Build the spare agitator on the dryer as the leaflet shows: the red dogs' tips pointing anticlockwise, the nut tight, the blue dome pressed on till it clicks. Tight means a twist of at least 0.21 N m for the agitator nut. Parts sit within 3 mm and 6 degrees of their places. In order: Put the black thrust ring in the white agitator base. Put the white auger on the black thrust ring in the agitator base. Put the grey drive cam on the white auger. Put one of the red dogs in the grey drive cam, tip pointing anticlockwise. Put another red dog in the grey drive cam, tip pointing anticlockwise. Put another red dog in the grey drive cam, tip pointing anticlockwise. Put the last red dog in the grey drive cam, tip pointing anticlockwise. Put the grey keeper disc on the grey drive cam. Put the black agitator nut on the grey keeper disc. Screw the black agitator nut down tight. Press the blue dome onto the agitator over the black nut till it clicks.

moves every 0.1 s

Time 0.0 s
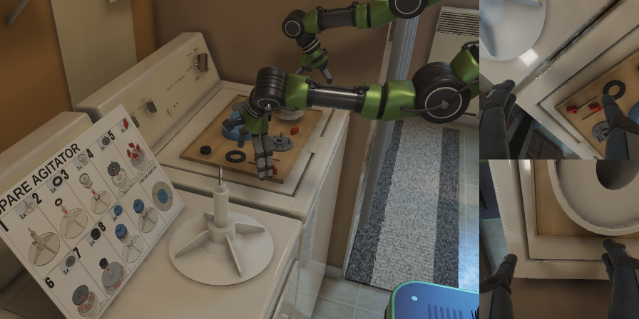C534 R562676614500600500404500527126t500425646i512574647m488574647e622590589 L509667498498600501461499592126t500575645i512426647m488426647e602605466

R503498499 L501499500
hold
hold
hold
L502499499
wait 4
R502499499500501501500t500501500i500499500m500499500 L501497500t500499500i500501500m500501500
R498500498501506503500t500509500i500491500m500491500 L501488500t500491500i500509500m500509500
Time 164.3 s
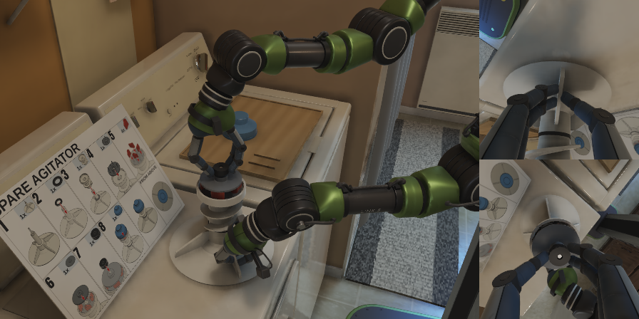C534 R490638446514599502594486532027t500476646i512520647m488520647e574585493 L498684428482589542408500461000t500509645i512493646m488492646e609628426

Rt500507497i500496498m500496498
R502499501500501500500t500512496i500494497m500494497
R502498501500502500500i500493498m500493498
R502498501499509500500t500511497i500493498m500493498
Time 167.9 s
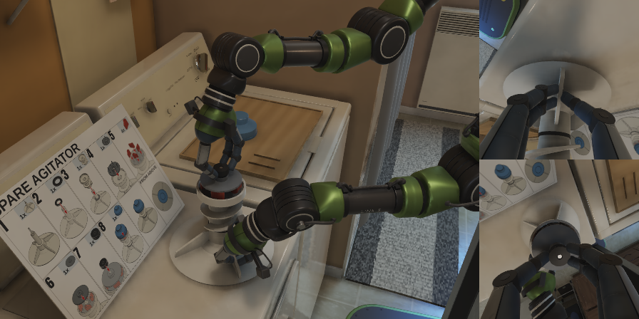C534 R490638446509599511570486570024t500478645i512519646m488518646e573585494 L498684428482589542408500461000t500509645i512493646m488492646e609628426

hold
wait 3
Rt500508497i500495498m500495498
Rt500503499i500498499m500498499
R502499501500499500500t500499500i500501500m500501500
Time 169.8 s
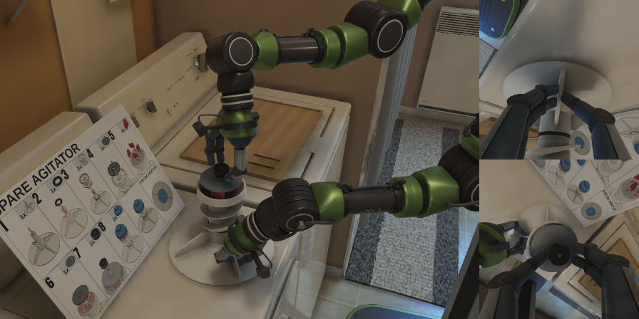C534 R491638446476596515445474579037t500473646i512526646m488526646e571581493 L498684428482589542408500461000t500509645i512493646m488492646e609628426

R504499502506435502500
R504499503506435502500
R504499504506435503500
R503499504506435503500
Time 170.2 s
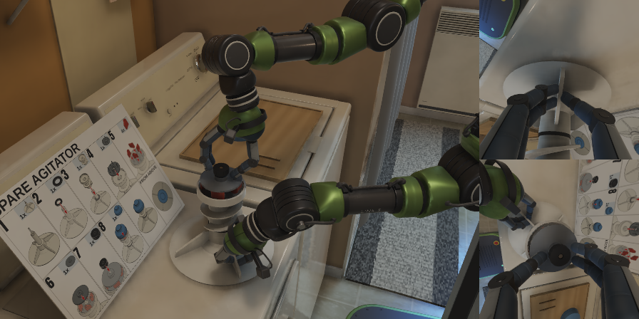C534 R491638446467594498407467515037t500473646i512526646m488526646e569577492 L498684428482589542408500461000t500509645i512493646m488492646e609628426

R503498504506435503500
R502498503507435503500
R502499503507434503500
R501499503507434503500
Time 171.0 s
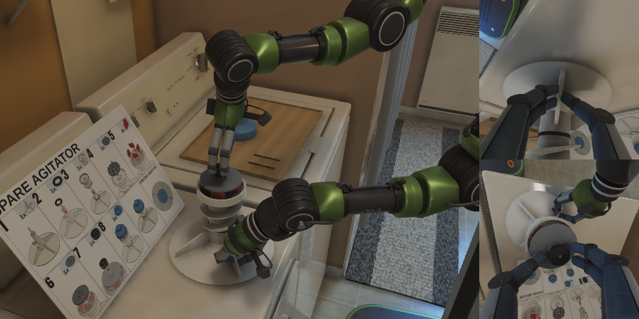C534 R490638447489595471491469405037t500473646i512526646m488526646e570577490 L498684428482589542408500461000t500509645i512493646m488492646e609628426

R500499501506434504500
R500498500506434504500
R500499500507435504500
R500498500506435504500
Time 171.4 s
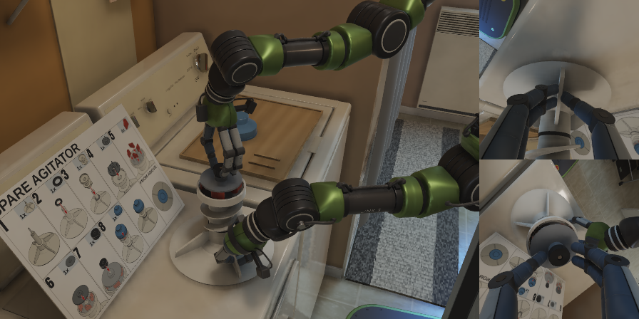C534 R490638447507597476563477426037t500473646i512526646m488526646e572581491 L498684428482589542408500461000t500509645i512493646m488492646e609628426

R501499500506435504500
R501499500506435505500
R501499499506436505500
R501498499505444504500
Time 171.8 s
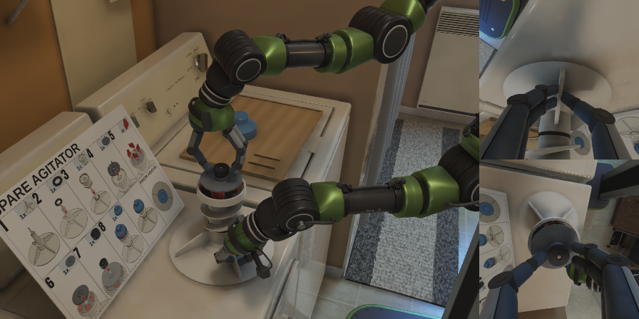C534 R490638446516599493598484491037t500473646i512526646m488526646e574584492 L498684428482589542408500461000t500509645i512493646m488492646e609628426

R501498500504455503500
R501499501502472502500
hold
R502499501
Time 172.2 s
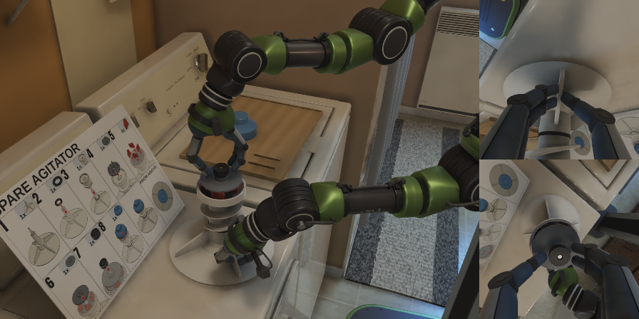C534 R490638446514599503594486531037t500473646i512526646m488526646e574585493 L498684428482589542408500461000t500509645i512493646m488492646e609628426

hold
hold
Rt500505500i500493500m500496500
Ri500491500
Rt500505500i500496500m500496500
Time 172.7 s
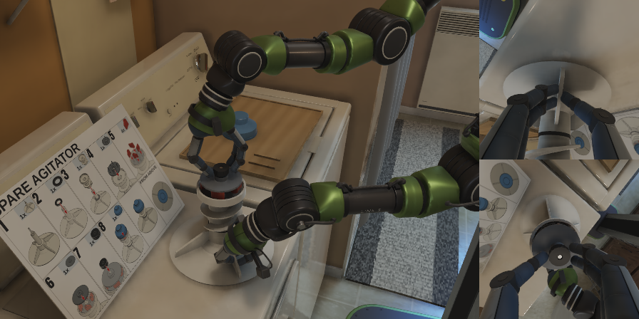C534 R490638446514599503594486531030t500476646i512522646m488524646e574585493 L498684428482589542408500461000t500509645i512493646m488492646e609628426

Rt500505500i500496500m500496500
Rt500500499i500501500m500496500
Rm500496500
R502499501500501500500t500502499i500499500m500501500
R502498501500502500500t500507498i500496499m500498499
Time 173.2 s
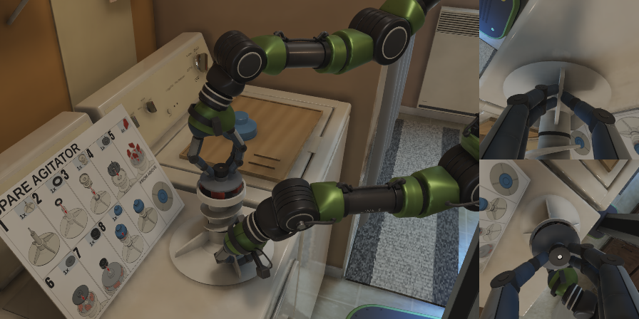C534 R490638446514599503594486531027t500477645i512521646m488521647e574585493 L498684428482589542408500461000t500509645i512493646m488492646e609628426

R502498502499509500500t500510498i500494499m500496499
R502499502498518499500t500506499i500496499m500497499
R502499503497532498500m500497499
R503499504496544498500t500506499i500496499m500496499
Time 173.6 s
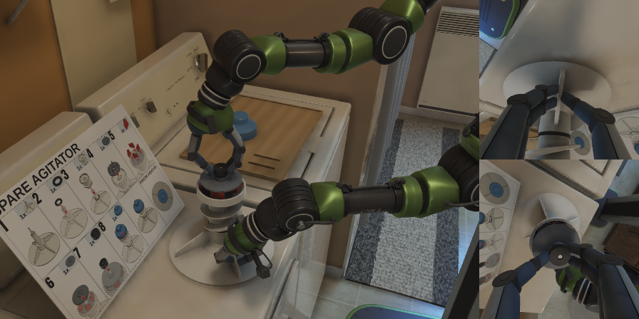C534 R489638446516599496599485506025t500478645i512520646m488520646e574585493 L498684428482589542408500461000t500509645i512493646m488492646e609628426

R503499504495554498500t500508498i500495499m500495499
R504499504495561497500i500495498
R504499504494564497500t500510497i500494498m500494498
R504499504494565497500i500493498m500493498
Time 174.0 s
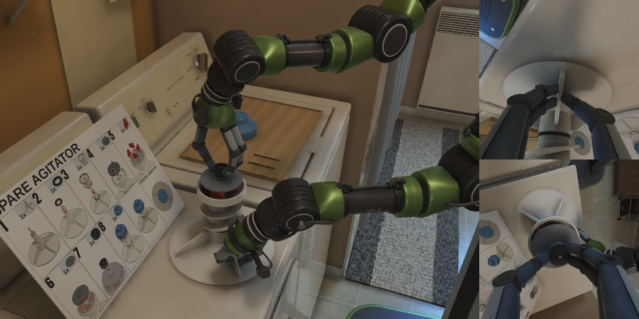C534 R490638447510597479578479441024t500479645i512519646m488520646e573583492 L498684428482589542408500461000t500509645i512493646m488492646e609628426

R505499503494566497500t500511497
R505499502494566496500
R505499502494566496500t500510497m500492497
R506499501494565496500
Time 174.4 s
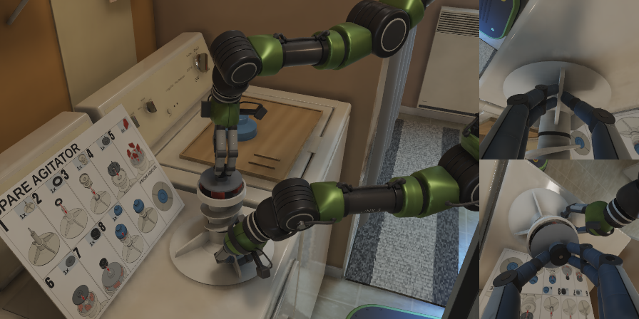C534 R490638447493595470512471405024t500480645i512520647m488521647e572580491 L498684428482589542408500461000t500509645i512493646m488492646e609628426

R506499500494565496500 Li500522488m500525485
R506499500494565496500
R505499499493565496500i500491497
R504499499493565496500
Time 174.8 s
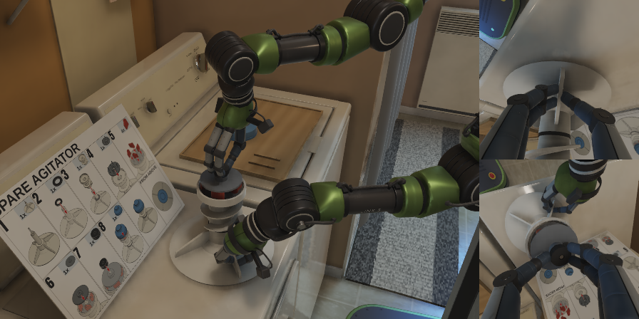C534 R491638447475594477441466427024t500480645i512521647m488521647e570576490 L498684428482589542408500461000t500509645i512493646m488493646e609628426

R504499499493565496500
R503499499493566496500
R503499499493566497500
R502499499493566497500
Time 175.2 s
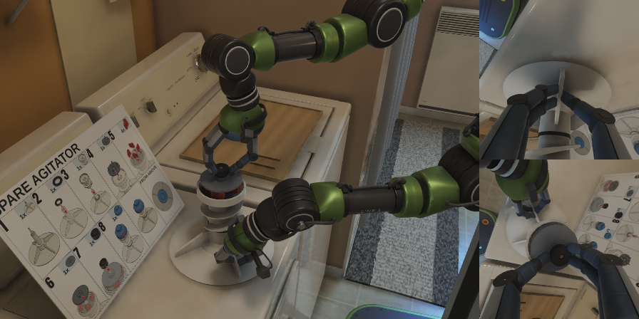C534 R491638446467594494406467494024t500480645i512521647m488521647e569575491 L498684428482589542408500461000t500509645i512493646m488493646e609628426

R501499499493565497500
R501499499493565497500t500508498i500490496m500490497
R501499499493566497500
R500499500493566498500
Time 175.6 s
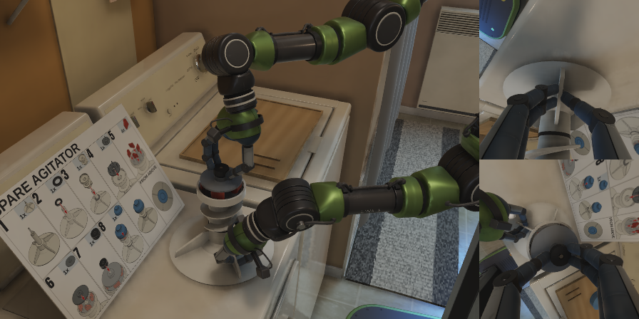C534 R491638446474596512429472565024t500480645i512521647m488520646e569577492 L498684428482589542408500461000t500509645i512493646m488492646e609628426

R500499500493566498500
R500499500493566498500
R500499501493566498500
R500499501493565498500m500493498
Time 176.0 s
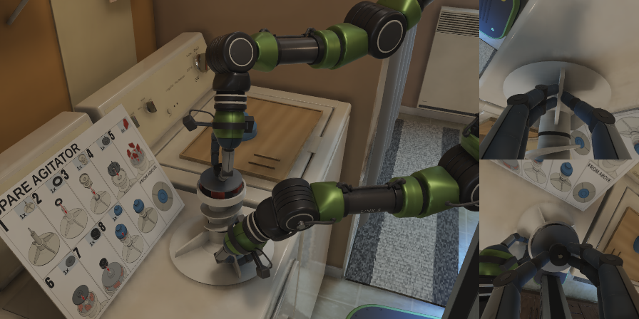C534 R490638446491598520496480598024t500479645i512520646m488519646e571582494 L498684428482589542408500461000t500509645i512493646m488492646e609628426

R500499502494565498500
R499499502494564498500
R500499502495557498500
R500499502496546499500
